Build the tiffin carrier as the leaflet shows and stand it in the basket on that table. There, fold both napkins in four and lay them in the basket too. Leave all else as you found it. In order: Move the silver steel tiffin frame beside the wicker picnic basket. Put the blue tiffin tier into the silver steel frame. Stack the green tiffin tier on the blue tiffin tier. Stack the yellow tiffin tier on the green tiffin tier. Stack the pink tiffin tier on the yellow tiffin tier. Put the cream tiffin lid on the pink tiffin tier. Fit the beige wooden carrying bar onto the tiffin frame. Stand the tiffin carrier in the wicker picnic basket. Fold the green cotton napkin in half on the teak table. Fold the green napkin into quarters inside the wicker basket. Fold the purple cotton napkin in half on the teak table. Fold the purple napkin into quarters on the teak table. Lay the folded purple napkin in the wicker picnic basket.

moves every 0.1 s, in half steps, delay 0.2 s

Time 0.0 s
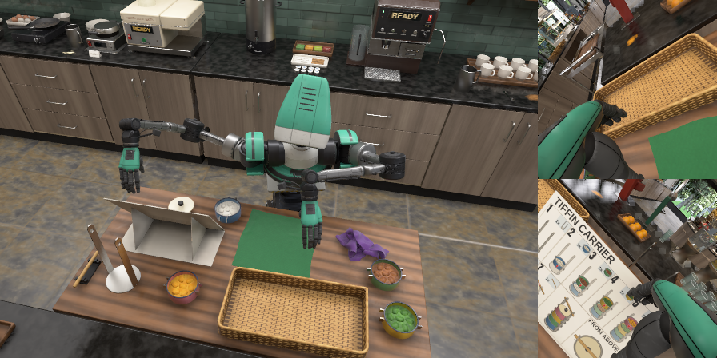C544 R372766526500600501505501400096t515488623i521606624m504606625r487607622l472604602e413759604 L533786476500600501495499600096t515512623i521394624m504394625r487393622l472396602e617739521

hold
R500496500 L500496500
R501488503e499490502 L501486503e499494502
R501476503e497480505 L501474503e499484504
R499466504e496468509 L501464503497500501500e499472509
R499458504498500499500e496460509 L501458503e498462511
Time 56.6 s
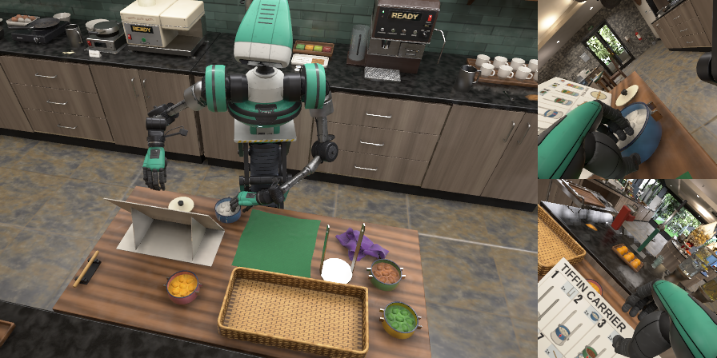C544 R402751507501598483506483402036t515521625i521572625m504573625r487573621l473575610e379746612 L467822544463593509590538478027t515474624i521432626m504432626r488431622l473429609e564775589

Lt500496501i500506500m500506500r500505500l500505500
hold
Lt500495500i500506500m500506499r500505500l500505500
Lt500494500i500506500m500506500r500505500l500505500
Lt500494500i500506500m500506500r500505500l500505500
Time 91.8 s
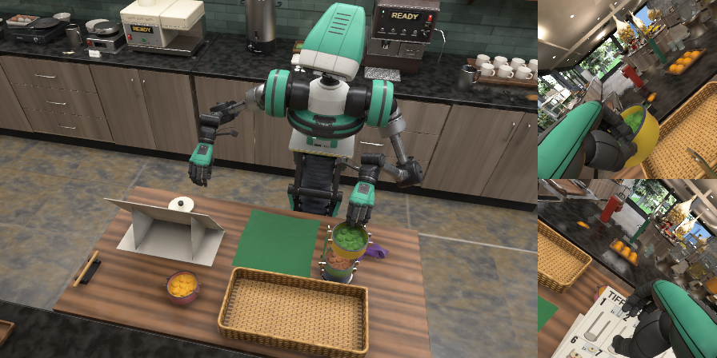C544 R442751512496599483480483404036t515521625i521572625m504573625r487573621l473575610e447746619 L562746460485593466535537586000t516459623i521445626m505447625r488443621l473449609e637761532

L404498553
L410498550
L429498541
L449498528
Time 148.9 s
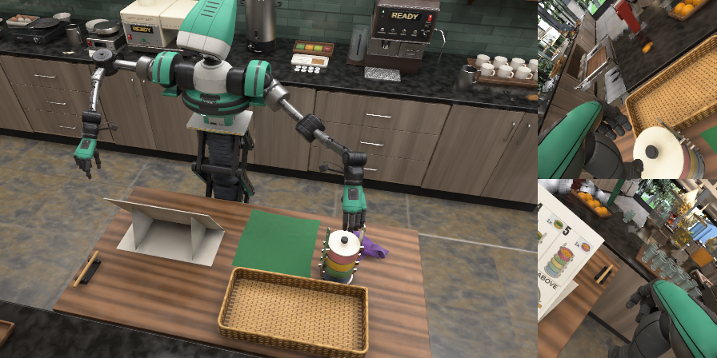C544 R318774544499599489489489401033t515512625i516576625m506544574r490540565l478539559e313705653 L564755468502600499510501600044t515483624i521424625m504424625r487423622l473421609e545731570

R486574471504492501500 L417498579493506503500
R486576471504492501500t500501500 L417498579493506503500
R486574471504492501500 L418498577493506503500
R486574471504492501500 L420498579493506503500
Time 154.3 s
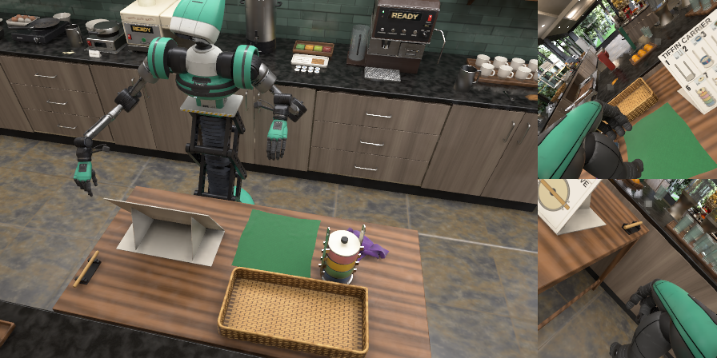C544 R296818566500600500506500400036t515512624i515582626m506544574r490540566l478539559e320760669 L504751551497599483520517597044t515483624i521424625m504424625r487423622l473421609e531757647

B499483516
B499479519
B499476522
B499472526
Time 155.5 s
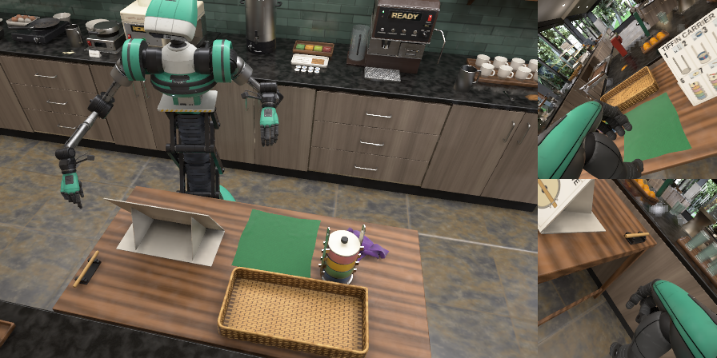C544 R288817546500600500528500404036t515512624i515582626m506544574r490540566l478539559e286760649 L494751578501599483497517599044t515483624i521424625m504424625r487423622l473421609e496757679

B498447550
B499445551
B499443553
B498442554
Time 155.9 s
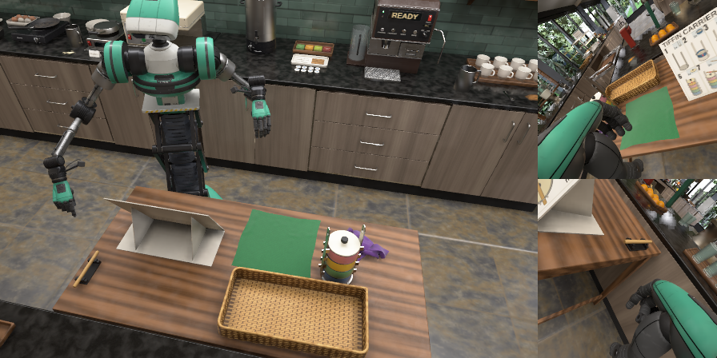C544 R285817532500600500542500409036t515512624i515582626m506544574r490540566l478539559e269760634 L485751593503599483484517597044t515483624i521424625m504424625r487423622l473421609e473757694

B498441555
B498440555
B499439556
B499439557
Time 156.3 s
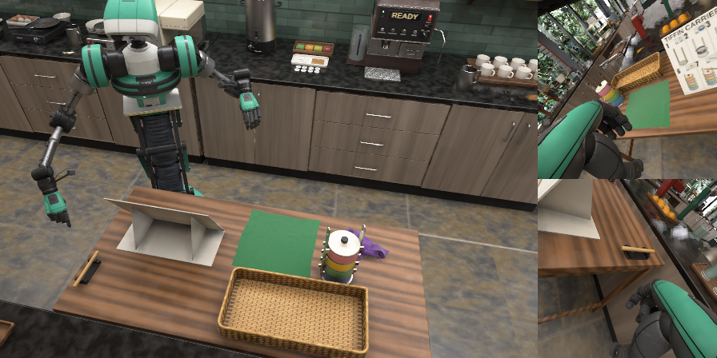C544 R285817517500600500555500417036t515512624i515582626m506544574r490540566l478539559e252760615 L472751608506599484469517593044t515483624i521424625m504424625r487423622l473421609e444757706

B499438557
B498438557
B498439557
B498440556
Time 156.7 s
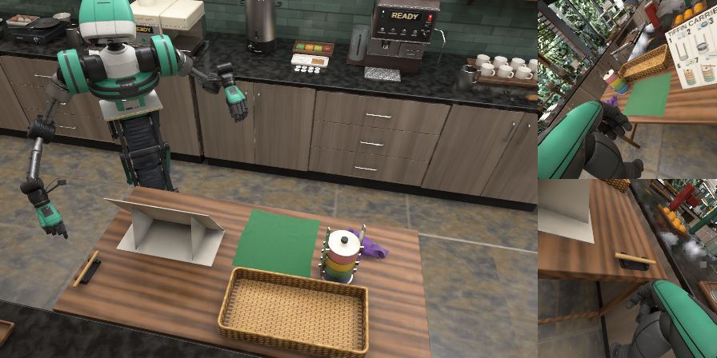C544 R287818500500600500568500427036t515512624i515582626m506544574r490540566l478539559e238760592 L456751622508599485454517587044t515483624i521424625m504424625r487423622l473421609e413757713

B498440555
B498441555
B499443554
B499444552
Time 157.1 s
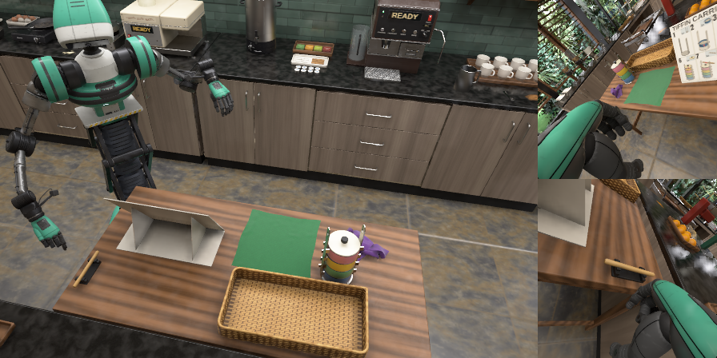C544 R291817485500600500579500439036t515512624i515582626m506544574r490540566l478539559e229760568 L439751633510599486440517578044t515483624i521424625m504424625r487423622l473421609e381757716

B498446550
B498448548
B498450546
B498452544
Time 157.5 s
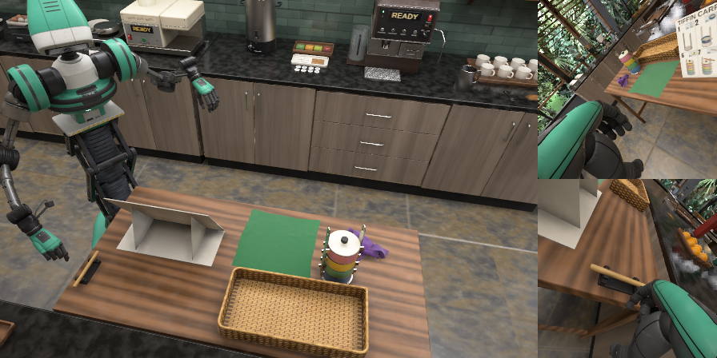C544 R298818472500600500588500452036t515512624i515582626m506544574r490540566l478539559e223760544 L422751639512599488429517568044t515483624i521424625m504424625r487423622l473421609e353757713

B498455542
B499458539
B498461536
B498464533
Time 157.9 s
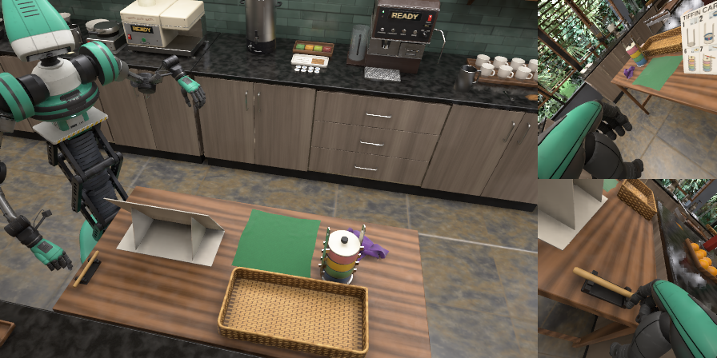C544 R304818461500600500593500463036t515512624i515582626m506544574r490540566l478539559e222760525 L406751643514599490421517559044t515483624i521424625m504424625r487423622l473421609e329757708

B498467531
B499471528
B499474524
B499478520
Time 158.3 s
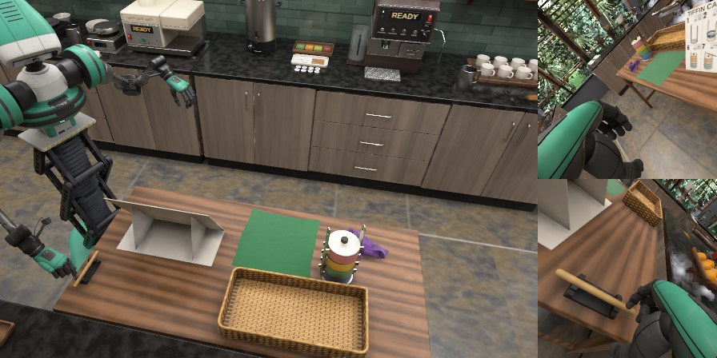C544 R310818454500600500596500472036t515512624i515582626m506544574r490540566l478539559e222760510 L394751645515599491416517551044t515483624i521424625m504424625r487423622l473421609e312757703

B499481517
B499485514
B499489511
B499493507
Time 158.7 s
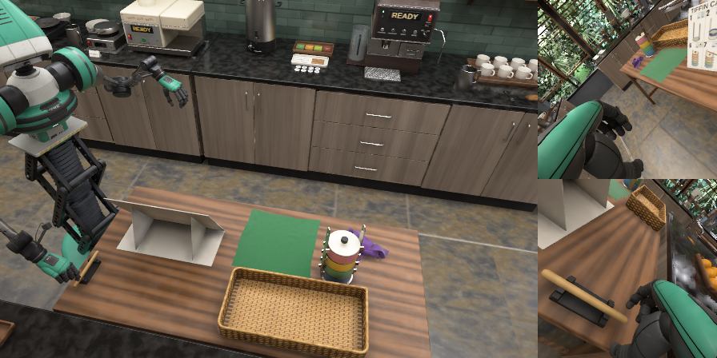C544 R314818450500600500597500478036t515512624i515582626m506544574r490540566l478539559e223760501 L387751645515599492413517546044t515483624i521424625m504424625r487423622l473421609e303757698

hold
hold
hold
hold
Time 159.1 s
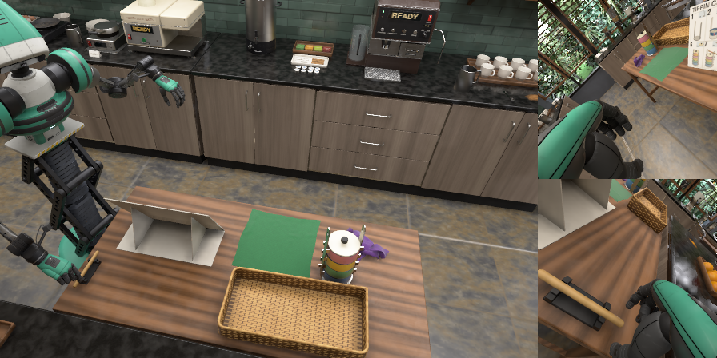C544 R315818449500600500598500479036t515512624i515582626m506544574r490540566l478539559e223760500 L385751645515599493412517545044t515483624i521424625m504424625r487423622l473421609e301757698

hold
hold
R508504496500498500500
R516508494
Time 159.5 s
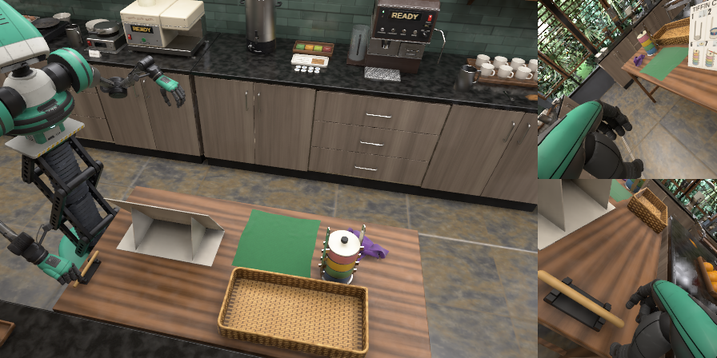C544 R316818449500600500598500479036t515512624i515582626m506544574r490540566l478539559e223760500 L385751646515599492412517545044t515483624i521424625m504424625r487423622l473421609e301757698

R517506497500498500500
hold
hold
hold
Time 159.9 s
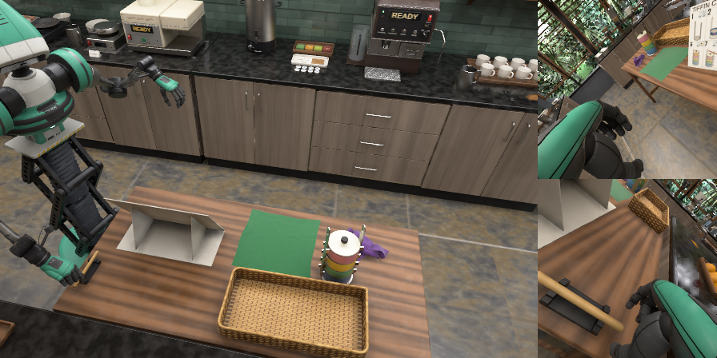C544 R318819448500600500598500481036t515512624i515582626m506544574r490540566l478539559e227760499 L385751646515599492412517545044t515483624i521424625m504424625r487423622l473421609e301757698

R498502499
R498522499
R500544500
R502554501
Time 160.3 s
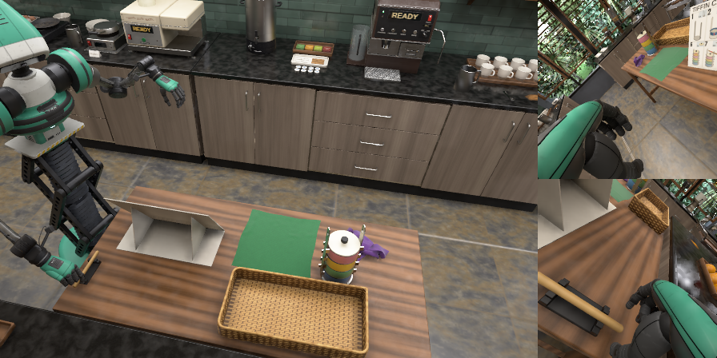C544 R318819448500600500598500481036t515512624i515582626m506544574r490540566l478539559e227760500 L385751646515599492412517545044t515483624i521424625m504424625r487423622l473421609e301757698

R500550500
R499532502
R499512502
R497502501
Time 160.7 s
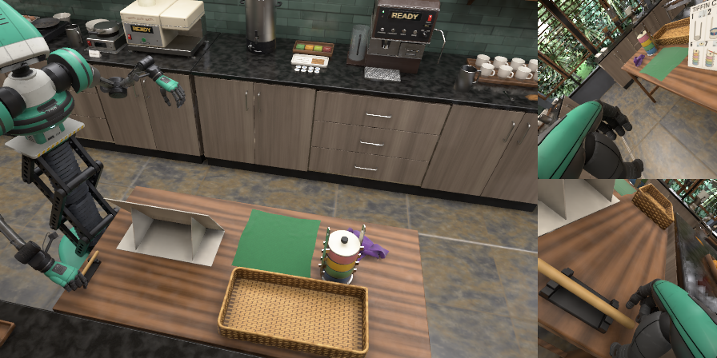C544 R318830448500600500598500481036t515512624i515582625m506544574r490540566l478539559e231762501 L385751646515599492412517545044t515483624i521424625m504424625r487423622l473421609e301757698

hold
Ri500501500
R500502500
hold
hold
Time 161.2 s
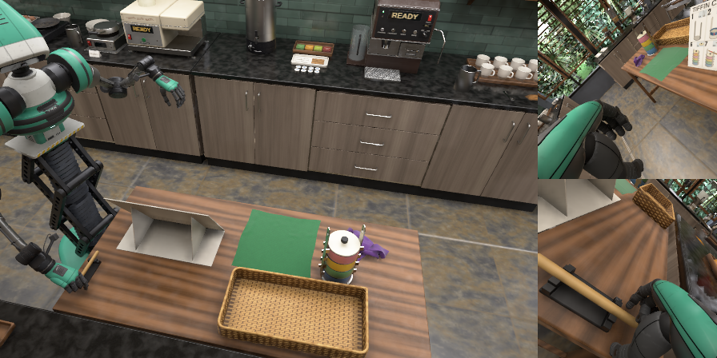C544 R318830448501600500598499481036t515512624i515582625m506544574r490540566l478539559e230762502 L385751646515599492412517545044t515483624i521424625m504424625r487423622l473421609e301757698

R500490500t500506500i500495500
R502480501t500511500i500489500
R503474499501500503500t500512500i500488500
R503476499t500503500i500496500
R502484501t501516497i502484496m500500498r500500498l501501499
Rt500501500i500497500m500499500r500499500l501500500
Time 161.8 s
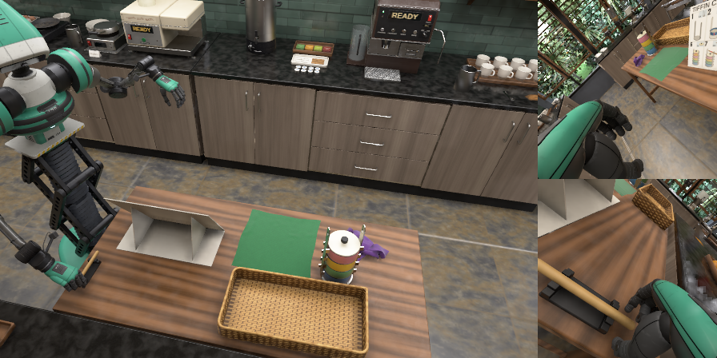C544 R318826448499600500598501481021t515522624i515572625m506544574r490540566l478539559e229761501 L385751646515599492412517545044t515483624i521424625m504424625r487423622l473421609e301757698

Rt500502501m500500501r500500501
Rt500507499i500494499m500500499r500500499
Rt500499500i499502500m500501500r500501500
R500498500t500498500
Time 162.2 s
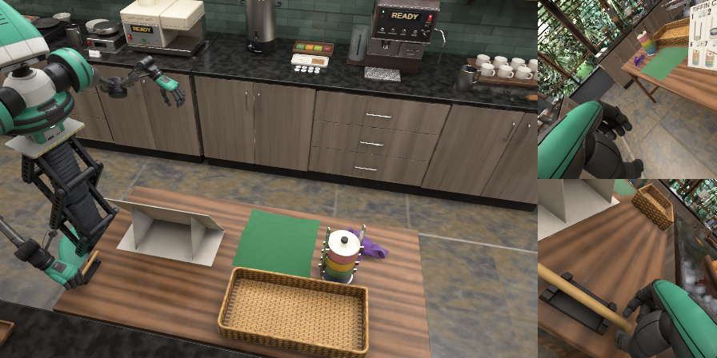C544 R318825448499600500598501481014t515526624i516567625m506543574r490540566l479539559e229761500 L385751646515599492412517545044t515483624i521424625m504424625r487423622l473421609e301757698

R500496500m500500501r500500501
hold
R500498500
hold
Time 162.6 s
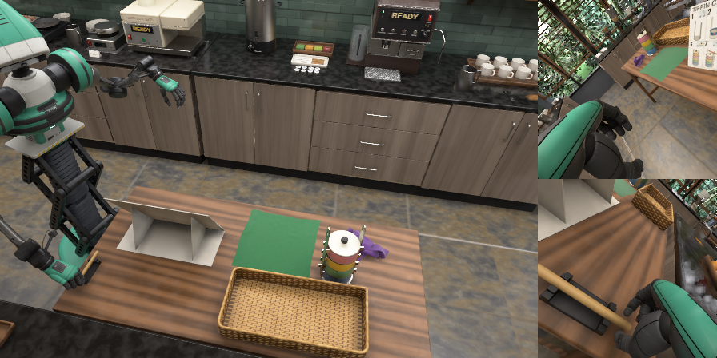C544 R318824448499600500598501481015t515526624i515568625m506544574r490540566l479539559e229761500 L385751646515599492412517545044t515483624i521424625m504424625r487423622l473421609e301757698

hold
Rt500505500i500497500
hold
Ri500496500
Rt500504500i500496500
Ri500496500
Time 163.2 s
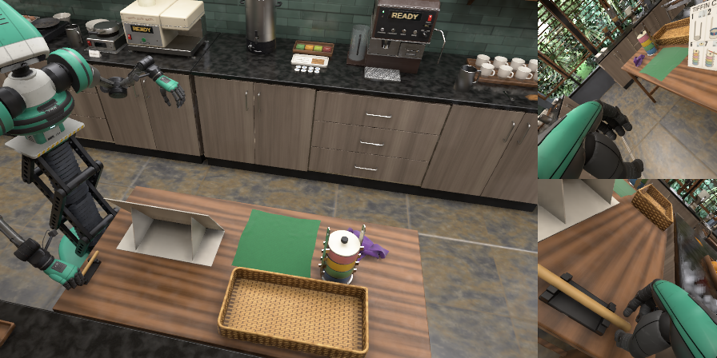C544 R318824448499600500598501481009t515530624i515565625m506544574r490540566l479539559e229761500 L385751646515599492412517545044t515483624i521424625m504424625r487423622l473421609e301757698

Rt500503500i500496500
Rt499503500i500496500
Rt500503500i501496500
Rt500504500i501496500
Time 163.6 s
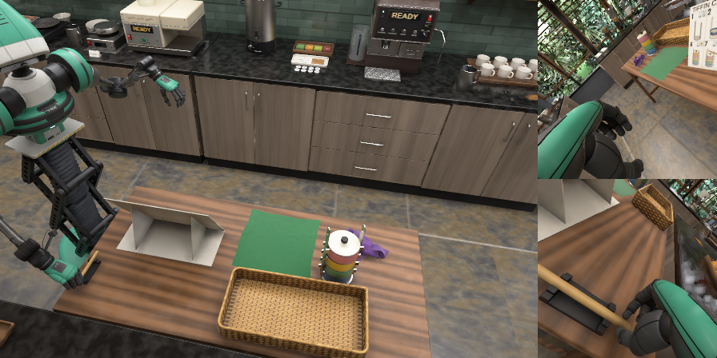C544 R318824448499600500598501481004t515533624i515561625m506544574r490540566l479539559e229761500 L385751646515599492412517545044t515483624i521424625m504424625r487423622l473421609e301757698

Rt501506498i501493498
Rt502521492i503479491m500500498r500500497l500501498
Rt505534482i507467481m500500497l500500497
Rt505538479i508464478m500500497r500500497
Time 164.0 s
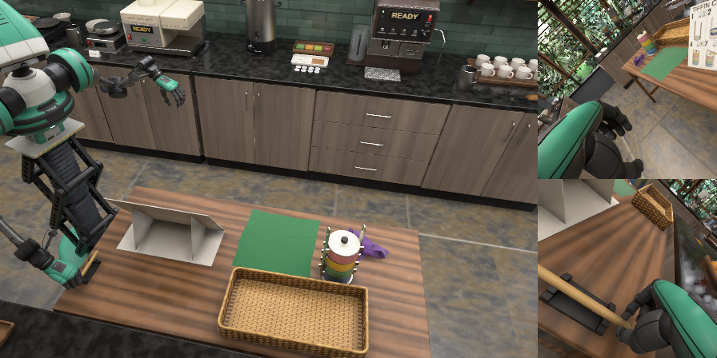C544 R318824448499600500598501481000t515535624i516558625m506544574r490540566l479539559e229761500 L385751646515599492412517545044t515483624i521424625m504424625r487423622l473421609e301757698

Rm500500497r500500497l501500498
Rm500500497r500500497l501501498
Rm500500497l501501498
Rm500500497r500500497l500500498
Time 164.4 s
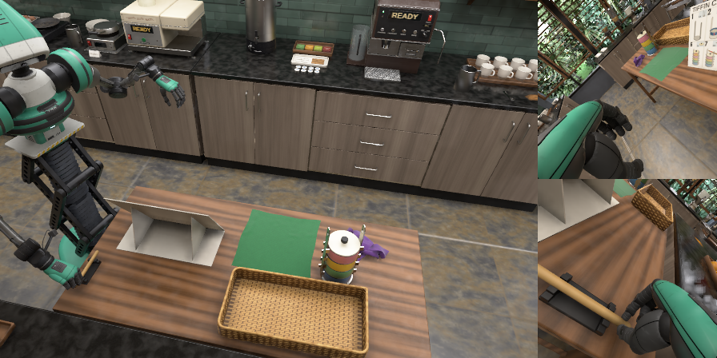C544 R318824448499600500598501481000t515537623i516557625m506544570r490540561l479540556e229761500 L385751646515599492412517545044t515483624i521424625m504424625r487423622l473421609e301757698

R500486500
R501464498m500500497r500501497l500500498
R499438497498506499500
R497418498496512495500t505532482i507469481m500500497l500501498
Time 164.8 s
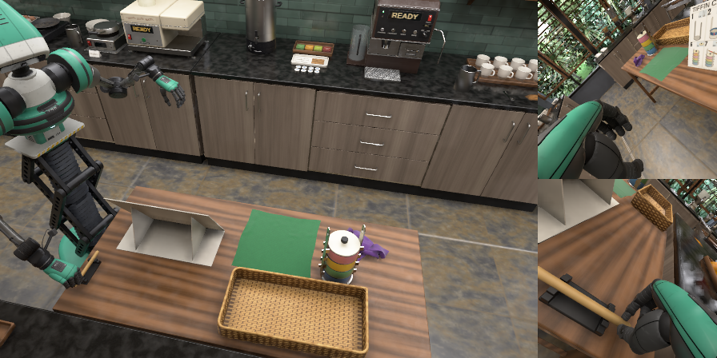C544 R319821448499600500598501481000t516542622i517552623m506544567r490540559l479540553e228760500 L385751646515599492412517545044t515483624i521424625m504424625r487423622l473421609e301757698

R496412499495520494500m500500497r500501499
R494418498493528493500t502495503i499507503m500499509r500499509l500499507
R494450498496520495500t502499503i499503503
hold
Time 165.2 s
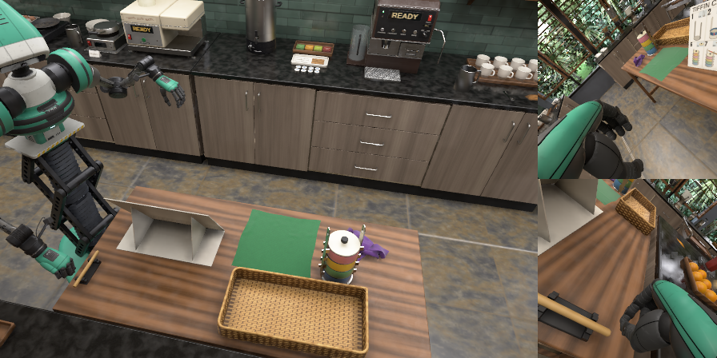C544 R318804448503600496594496467000t514543622i517551623m507543565r490541559l479540553e220758499 L385751646515599492412517545044t515483624i521424625m504424625r487423622l473421609e301757698

Rt500502501i500497501
Rt501506498i501493497
R500514500502496501500t501503498i501496498
R502532501502490501500t501493500i500506500
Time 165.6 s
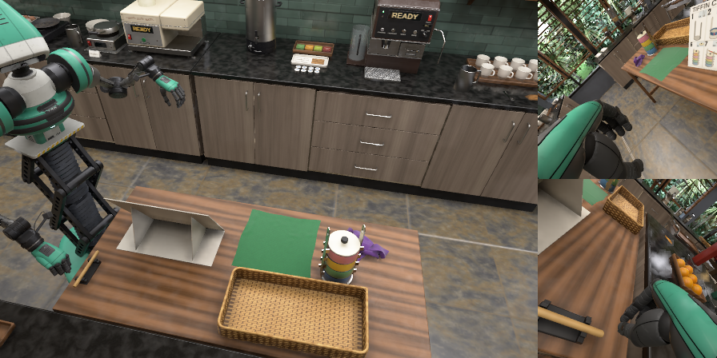C544 R317802448504600496593495464000t515541625i516553626m506543574r490540566l478539559e219758499 L385751646515599493412517545044t515483624i521424625m504424625r487423622l473421609e301757698

R503548502503486502500t500485500i498514500
R503554502504486505500t500484500i498515500
R503554502504486505500t500488500i499511500
R502554501502486504500
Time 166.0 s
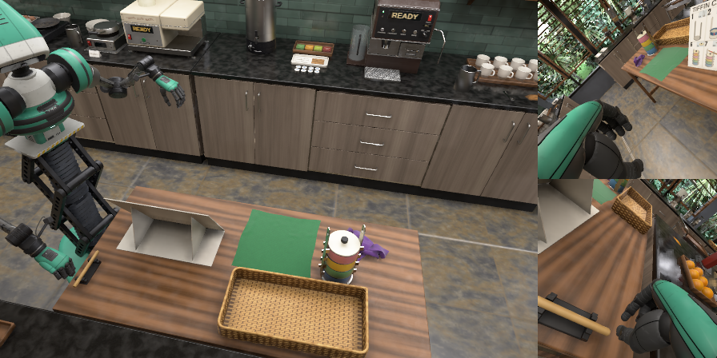C544 R318811448502600498596498472009t515530624i515564625m507543574r490540566l479539559e222759499 L385751646515599492412517545044t515483624i521424625m504424625r487423622l473421609e301757698

R502548501502488501500
R502540501502494501500
R499532502
R499530502500500500500
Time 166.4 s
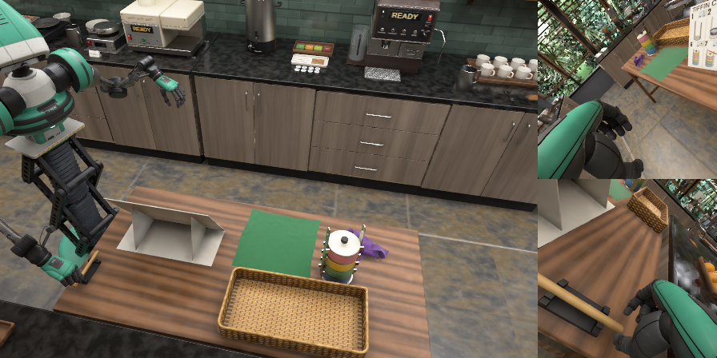C544 R318821448500600500598500480017t515524624i515569625m507543574r490540566l479539559e227760500 L385751646515599492412517545044t515483624i521424625m504424625r487423622l473421609e301757698

R499520502
R498508499
hold
hold
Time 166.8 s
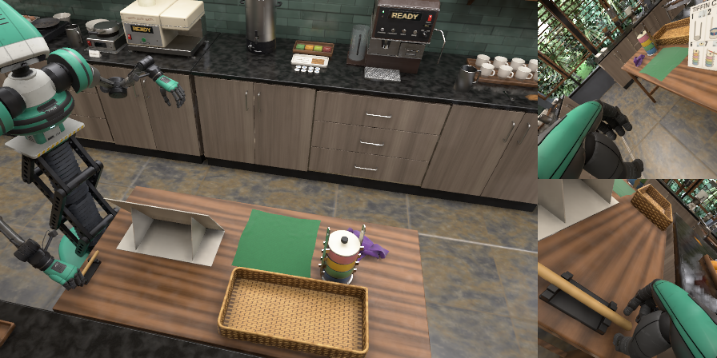C544 R318825448500600500598500480017t515524624i515569625m507543574r490540566l479539559e228761500 L385751646515599492412517545044t515483624i521424625m504424625r487423622l473421609e301757698

R500498500t500501500i500499500
R501498498t500505500i500495500
R501498498
Rt500505500i500495500
Rt500504500i500495500
Rt500504500i500495500
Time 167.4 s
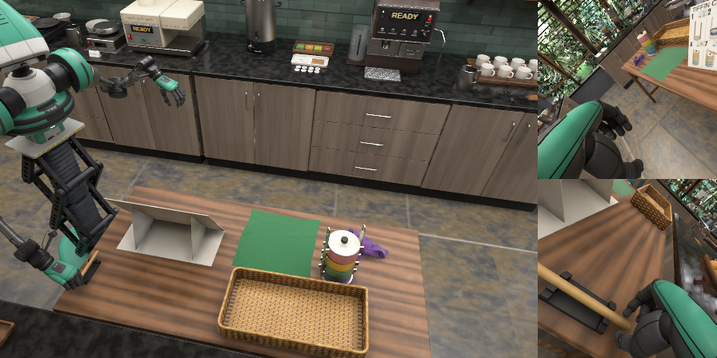C544 R318825448500600500598500480010t515529624i515564626m507543574r490540566l479539559e228761500 L385751646515599492412517545044t515483624i521424625m504424625r487423622l473421609e301757698

Rt500504500i501495500
Rt500504500i501494500
Rt500504500i501494500
Rt500508498i501491497r500500499
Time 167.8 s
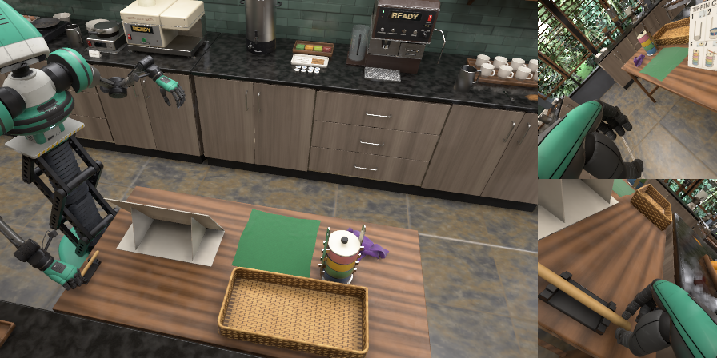C544 R318825448500600500598500480004t515533624i516559626m507543574r490540566l479539559e228761500 L385751646515599492412517545044t515483624i521424625m504424625r487423622l473421609e301757698

Rt502523491i504477489m500500498r500500497l500500498
Rt504536481i507465479m500500497l501500497
Rt505539479i508463477m500500497r500500497
Rt505539479i508462477m500500497r500500497l501501497
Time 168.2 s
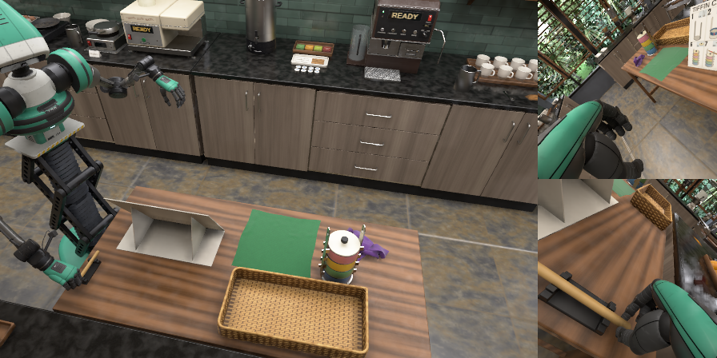C544 R318825448500600500598500480001t515535624i516557625m507543572r490540564l479539557e228761500 L385751646515599492412517545044t515483624i521424625m504424625r487423622l473421609e301757698

Rm500500497r500500497
R500488500m500500497r500500497l500500498
R500474500i508462476m500500497r500500497l500500498
R500464500
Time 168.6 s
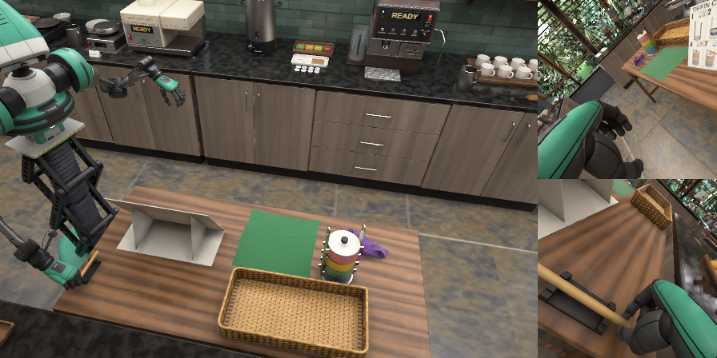C544 R318825448500600500598500480000t515536624i516557626m507543569r491540561l479540554e228761500 L385751646515599492412517545044t515483624i521424625m504424625r487423622l473421609e301757698

R500464500m500500497r500501498l500501498
R500474500
Rm500500497r499501498
R500496500
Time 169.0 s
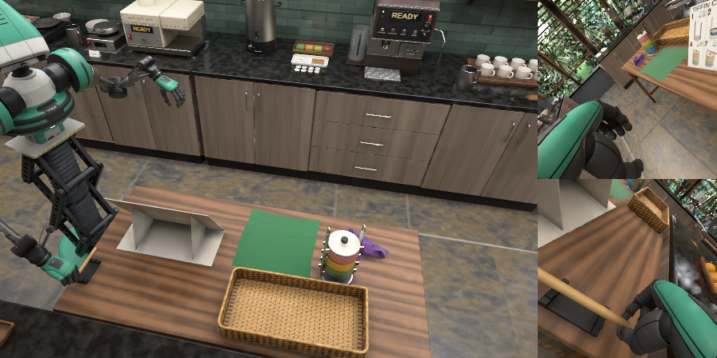C544 R318818448500600500598500480000t515536624i516557625m507544566r491540558l479541552e226759499 L385751646515599492412517545044t515483624i521424625m504424625r487423622l473421609e301757698

Rm500501498r499501499l500501499
hold
R500484500500502500500
R498458499498506499500r500502499
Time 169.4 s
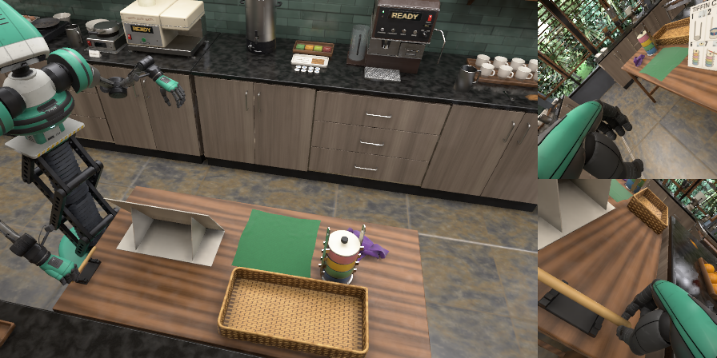C544 R318817448500600500598500480000t515536624i516557625m507544563r490541557l478541551e226759499 L385751646515599492412517545044t515483624i521424625m504424625r487423622l473421609e301757698

R496436499496514495500
R494424498493526493500
R491420499492532490500
R489420498492536490500
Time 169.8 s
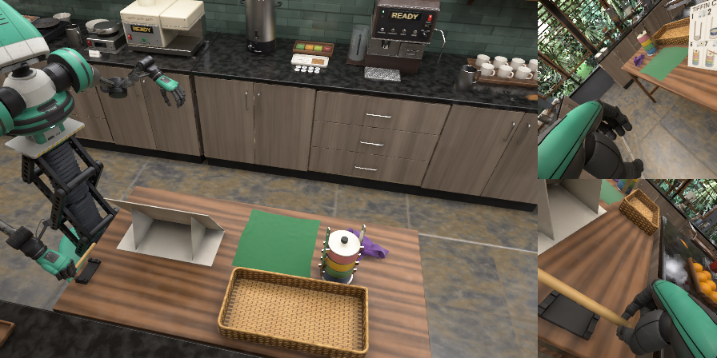C544 R317806448503600497595496470000t515536624i516557625m507545563r490543556l478542551e220758498 L385751646515599492412517545044t515483624i521424625m504424625r487423622l473421609e301757698

R491420499493536493500
R493420500491536492500
R491422499491536492500
R491422499492536490500
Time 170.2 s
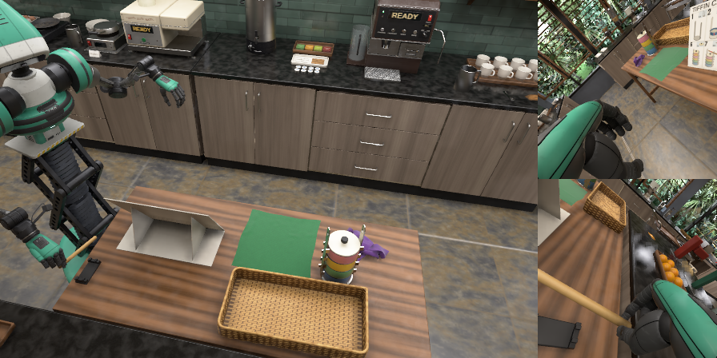C544 R316789448508599489584487447000t515536624i516557625m507545563r490543556l478542551e214758499 L385751646515599492412517545044t515483624i521424625m504424625r487423622l473421609e301757698

R493422500492536490500
R493420500491536492500
R494420498491536492500
R494422498491536492500
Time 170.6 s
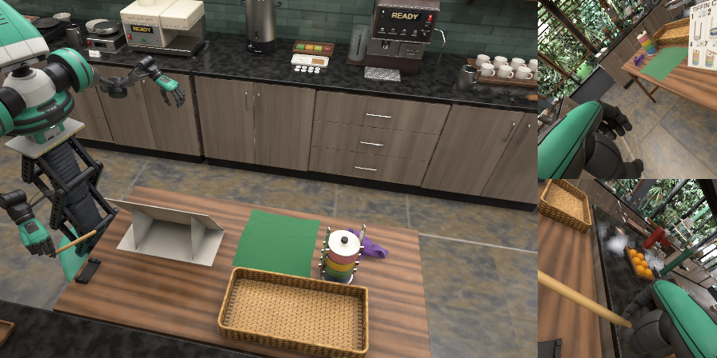C544 R314773447512597481566477428000t515536624i516557625m507545563r490543556l478542551e215759501 L385751646515599492412517545044t515483624i521424625m504424625r487423622l473421609e301757698

R494424501493536493500
R494426501493534493500t507538479
R496436499493528493500
R497452501495522494500
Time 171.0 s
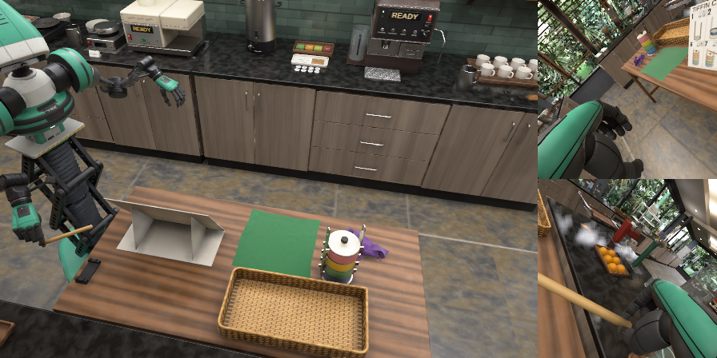C544 R312756447513595472544469416000t514536624i516557625m507545563r490543556l478542551e222759499 L385751646515599493412517545044t515483624i521424625m504424625r487423622l473421609e301757698

R497470501497514498500
hold
hold
hold
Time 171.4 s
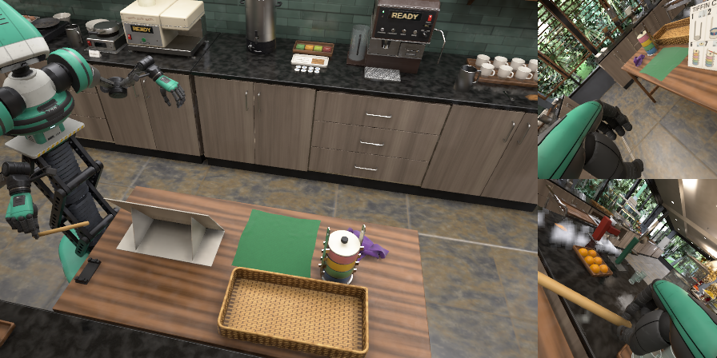C544 R312749447512594468533466412000t515536624i516557625m507545563r490543556l478542551e226758498 L385751646515599492412517545044t515483624i521424625m504424625r487423622l473421609e301757698

hold
B500502500
B501507500
R502498501 B502514500
B503521500
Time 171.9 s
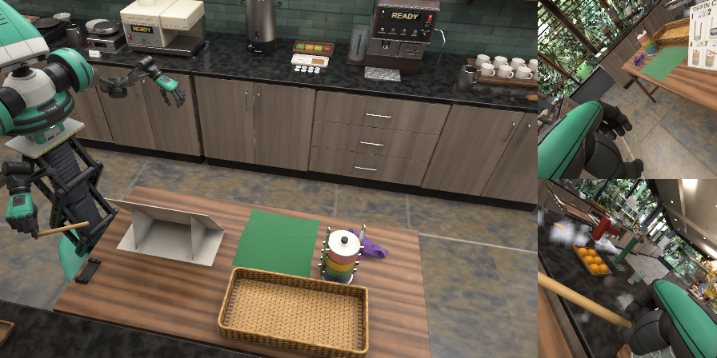C544 R312750447512594468533466412000t515536624i516557625m507545563r490543556l478542551e227758499 L385751646515599493412517545044t515483624i521424625m504424625r487423622l473421609e301757699

B503528500
Rt508537479 B504535500
B505541501
B506546501
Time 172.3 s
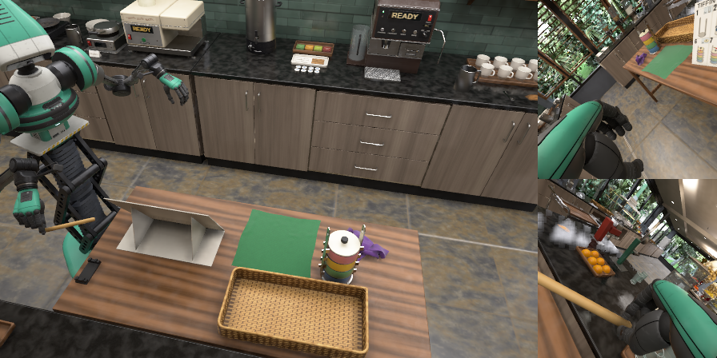C544 R317750454512594468534466412000t515536624i516557625m507545563r490543556l478542551e233758508 L391751654515599493412517545044t515483624i521424625m504424625r487423622l473421609e308757708

B507551500
B507556500
B508559500
B508562501
